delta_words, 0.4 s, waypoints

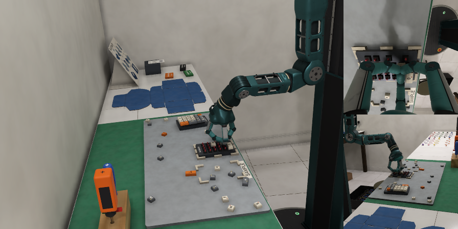R 138 630 1148, -1 100 0, 90 0 -44, 0, tips 0 -9 133, 6 4 133, -8 4 133. Base. Camera 663, -4 39 92, 100 9 0

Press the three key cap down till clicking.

R left 1 up 3 near 9 tipaway 1 cw 5t500501500i498498499m503498499 B500500500
